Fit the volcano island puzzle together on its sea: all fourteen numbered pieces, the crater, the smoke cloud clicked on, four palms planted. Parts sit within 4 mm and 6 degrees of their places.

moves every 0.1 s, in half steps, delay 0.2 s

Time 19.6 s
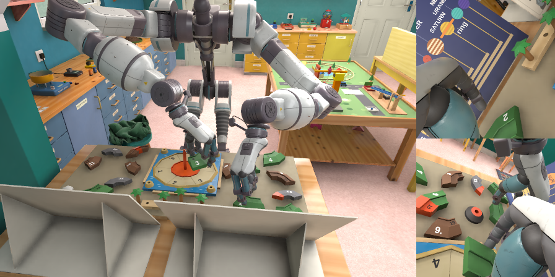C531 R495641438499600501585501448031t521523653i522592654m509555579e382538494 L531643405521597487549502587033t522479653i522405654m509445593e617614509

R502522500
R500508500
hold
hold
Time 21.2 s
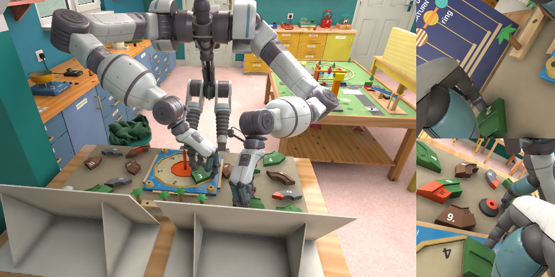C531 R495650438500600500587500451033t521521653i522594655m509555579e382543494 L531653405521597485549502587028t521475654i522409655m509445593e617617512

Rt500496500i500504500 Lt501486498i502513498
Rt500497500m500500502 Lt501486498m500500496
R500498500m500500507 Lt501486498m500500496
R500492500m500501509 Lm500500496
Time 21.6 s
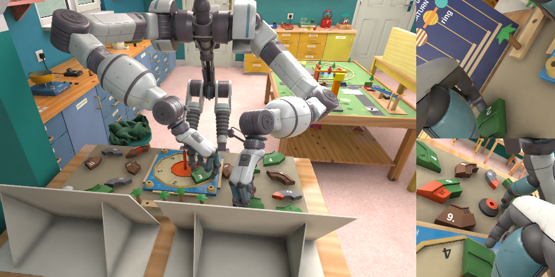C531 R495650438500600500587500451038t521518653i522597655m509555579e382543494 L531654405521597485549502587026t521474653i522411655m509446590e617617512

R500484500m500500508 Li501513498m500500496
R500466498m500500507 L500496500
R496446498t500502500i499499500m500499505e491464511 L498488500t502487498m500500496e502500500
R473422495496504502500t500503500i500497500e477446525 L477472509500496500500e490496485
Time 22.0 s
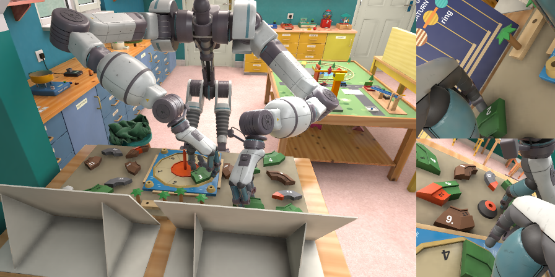C531 R495648438500600500587500451039t521517653i522598655m509555589e381542494 L531654405521597485549502587026t521474653i522410655m509446584e617617512

R449408492492506505500t500501500i500499500m500500501e458440539 L452458521502492500500m500500497
R416424485489510505500t500502500i500498500e443450551 L423452535502490500500m500499498
R391458480487514508500t500501500i499500500e438464555 L404454541500488500500
R381490475485516510500e439484553 L394462544500486500500
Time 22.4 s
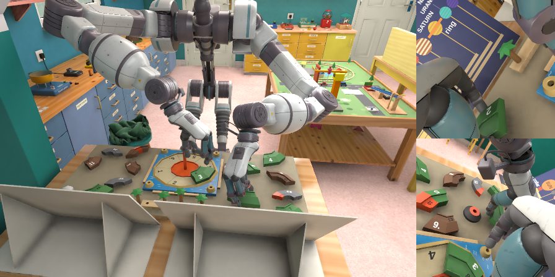C531 R485629436497600494585499447036t521519653i522596655m509554593e372529502 L522646409521597487545502589026t522474653i522411655m509445580e612618507

R380508473485516512500i500501500e441500551 L394464544502484500500
R381522475485516514500e443514549 L394470546502484498500
R382530473485516514500e445526546 L392474546502486498500
R383534475485516514500e452532542 L390488546502486500500
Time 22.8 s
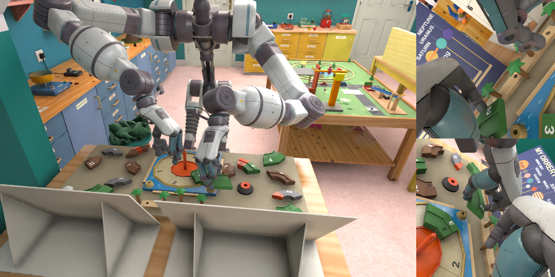C531 R462629431490598485579499439035t521520653i521597655m509554593e362528511 L503639418522597490536502593026t522474653i522411655m509445580e600621501

R383536475485516514500e453532543 L394508546502486500500
R382534473485516514500e454538543 L418534537502488500500
R386534474487516513500e464538536 L442552525500492500500
R399532477487514513500e468532534 L471554513500496500500
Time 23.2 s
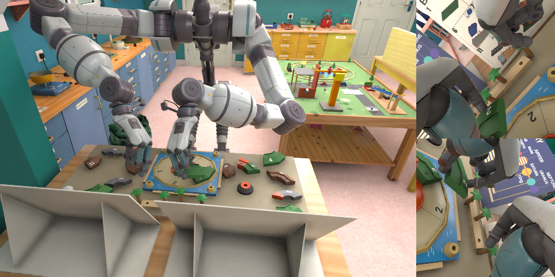C531 R436636425478595477571499430036t521520653i521597655m509554593e351534521 L480638428523597493526501596026t522474653i522411655m509445580e579625494

R413528479489512511500e475526527 L491542507
R436518483493508509500 L500518500
R459514492495504507500 L500508500500500500500
R481506496496502504500
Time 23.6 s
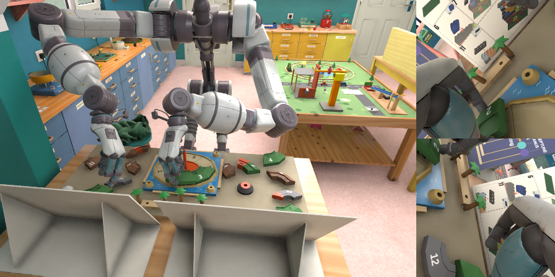C531 R414642420468591473564499423036t521520653i521597655m509554593e344540528 L475648430523597494523500597026t522474653i522411655m509445580e572629496

hold
hold
hold
R500500500
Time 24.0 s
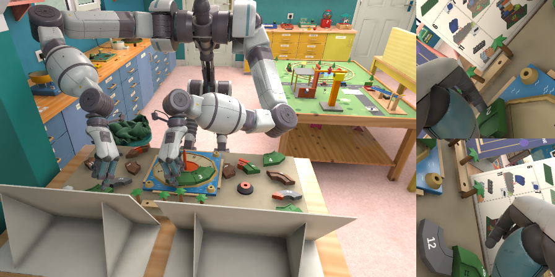C531 R411643419466590472563499422036t521520653i521597655m509554593e343542530 L474648430523597494523501597026t522474653i522411655m509445580e572630496

hold
L500502504
L501504508500502498500
L501506510
L501506508
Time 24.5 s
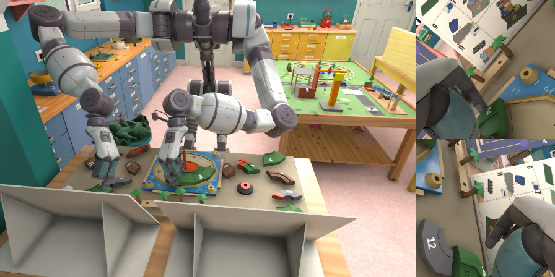C531 R411643419466589471563499422036t521520653i521597655m509554593e343542530 L475649431523597494524500597026t522474653i522411655m509445580e572630496

hold
L500504500t500489498i501510498m500499499
L500502500t500496499i500504499m500500499
L500500500t500501500i500499500m500501500
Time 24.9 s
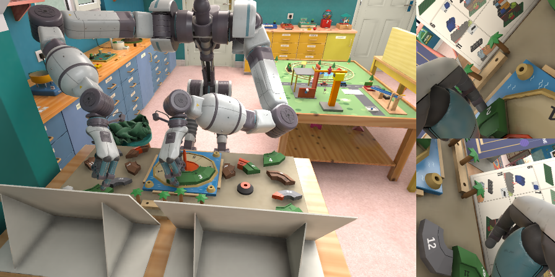C531 R411643419466589471563499422036t521520653i521597655m509554593e343542530 L475650432524597494524500597026t522474653i522411655m509445580e573630497

L500496500m500501501
Lt500501500
Li500499500
Lt500502500i499498500
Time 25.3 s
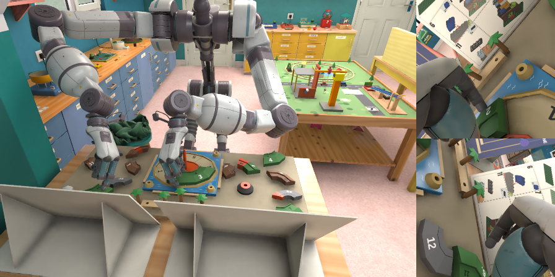C531 R411643419466589471563499422036t521520653i521597655m509554593e343542530 L475650432524597494524500597028t522476653i522409655m509445579e573631497

Lt500505500i499494500m500500503
Lt500504500i500496500m500500507
Lt500502500m500501509
R493500493500506500500 L500496500m500500508
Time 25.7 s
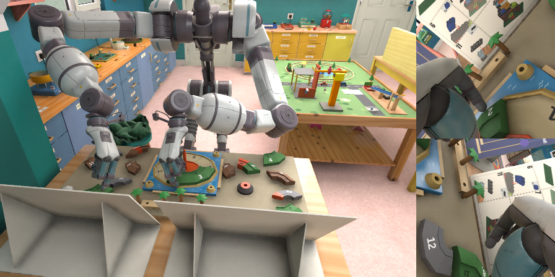C531 R411643419466589471563499422036t521520653i521597655m509554593e343542530 L475650432524597494524500597032t521478653i521406655m509445580e573630497

R482500486500514500500 L500488500m500500506
R476500481500520500500 L502468500
R476500481500520500500 L502448500
R484500486498514500500 L513420505500510500500t500501500i500499500
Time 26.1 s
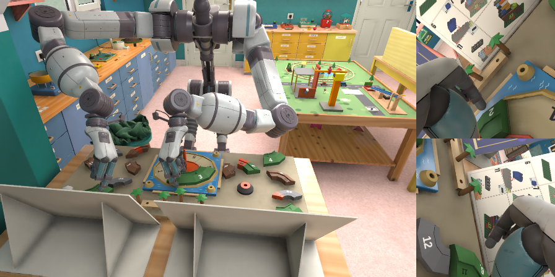C531 R409643418464590473559499419036t521520653i521597655m509554593e343543529 L475649432524597494524500597035t521480653i522404655m509446591e573630496

L530396513502526500500e542454475
R498498500 L563400525502550500500e596448495
R500498502500500500500 L593422536500576500500e648450528
L609458542500588502500e676458561
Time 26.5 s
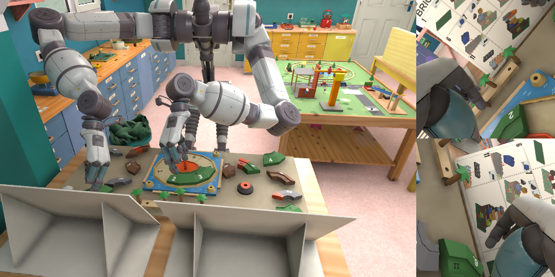C531 R405643415462590477550499413036t521520653i521597655m509554593e344545528 L478633433523597492533500594036t522481653i522403655m509446592e576624492

L609486542502588502500e672458578
L605506541502584502500
R498500498 L599514537502582504500
L597522536504580504500
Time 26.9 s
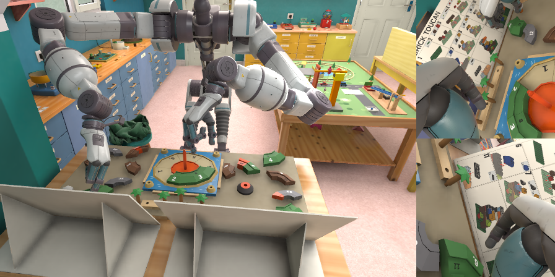C531 R405643415462590477550499414036t521520653i521597655m509554593e344544528 L498622441516596479580500560036t521481653i522403655m509446592e609614503

L596528534504576502500e592444568
L594532532504574502500e571452559
L594532530504576504500e549468547
L594534530504578502500e536474534
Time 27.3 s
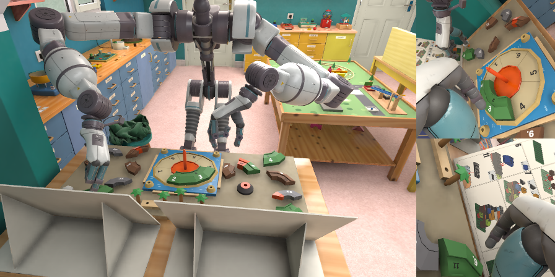C531 R405643415462590476550498414036t521520653i521597655m509554593e344544528 L518626449501597474600500505036t521481653i522403655m509446592e634604519

L598538531504580500500e527474521
L606540534504588500500e515480510
L613542538504594500500
L606540534504588500500
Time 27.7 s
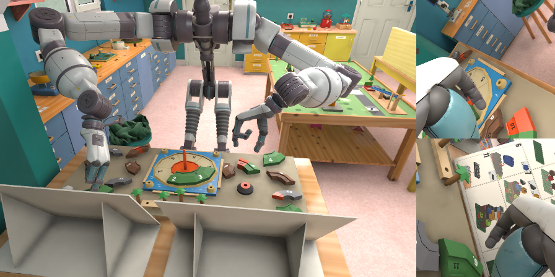C531 R405643415462590477550498414036t521520653i521597655m509554593e344544528 L537633456486597478587501450036t521481653i522403655m509446592e643597528

L592534530506578497500
L567526523504558496500
L544518513502538496500
L523510508502518496500
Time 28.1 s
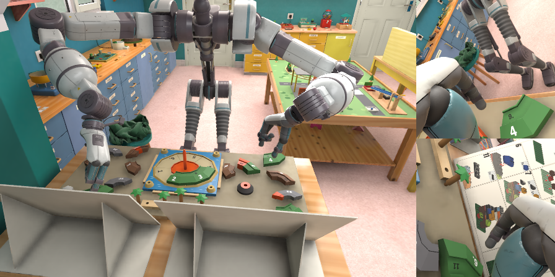C531 R405643415462590477550499414036t521520653i521597655m509554593e344544528 L559641464475597492540503408036t521481653i522403655m509446592e644596529

L508504503502506498500
L500502500502502498500
hold
L500500500
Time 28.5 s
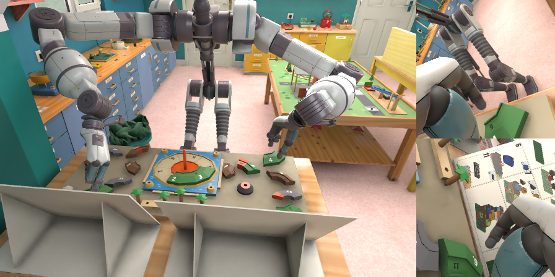C531 R405643415462590477550499413036t521520653i521597655m509554593e344544528 L565643466475597497524503403036t521481653i522403655m509446592e644596529

hold
hold
L500508502
L500520502
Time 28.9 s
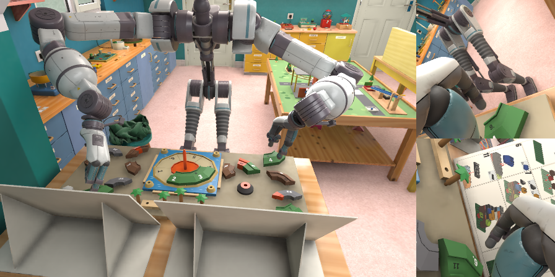C531 R405643415462590477550499413036t521520653i521597655m509554593e344544528 L565643466476597497523503403036t521481653i522403655m509446592e643596528

L500534502500498502500
L500542502
L502538502e500504504
L500526502t500498500i500502500
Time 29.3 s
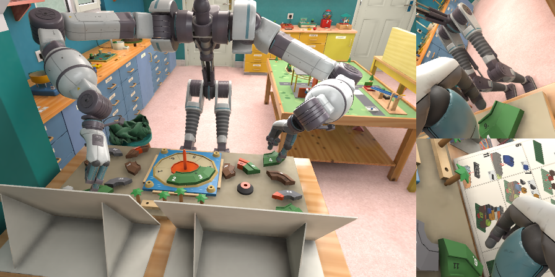C531 R405643415462590477550499413036t521520653i521597655m509554593e344544528 L565648466475597497524503403036t521481653i522403655m509446592e643597529

L500512500t500495500i500505500
Lt500495500i500506500
L500500500t500495500i501506500
Lt500498499i500503499
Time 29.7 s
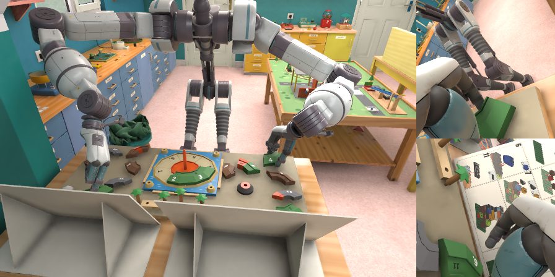C531 R405643415462590477550499413036t521520653i521597655m509554593e344544528 L565653466475597497524503403032t521478653i522406655m509446592e643598530

Lt500493499i501507499m500500498
Lt501488498i501512498m500501496
Lt501487498
L500492500t501486498i502513498m500500496
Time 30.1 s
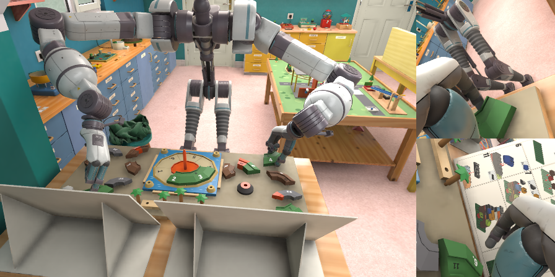C531 R405643415462590477550499413036t521520653i521597655m509554593e344544528 L565653467475597497524503403030t521477653i522408655m509446591e643598530

L496484498500498500500m500500496
L475468497500484500500m500500496
L449458496500464500500m500500496
L419460491500444500500
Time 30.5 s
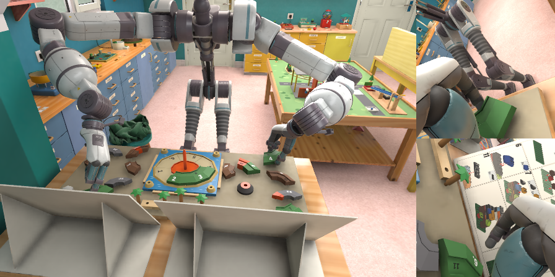C531 R405643415462590477550499413036t521520653i521597655m509554593e344544528 L564651466475597497526503403029t521477653i522409655m509446586e643598530

L394470488500428500500m500500496
L380482487500418500500e496510502
L378488487500416502500e496512502
L382492487498420504500m500498498
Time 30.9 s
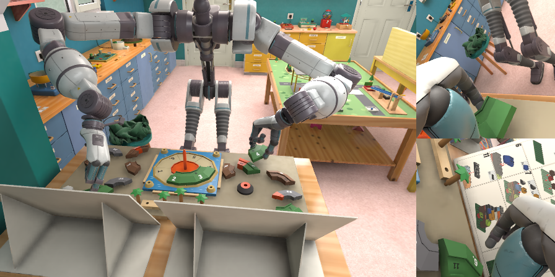C531 R405643415462590477550499413036t521520653i521597655m509554593e344544528 L542643463482597485571502429029t521477653i522409655m509446581e643599529

L386496487496422502500
L388500486496426502500
L390502488496428504500e447566480
L398510489496434504500e432586481
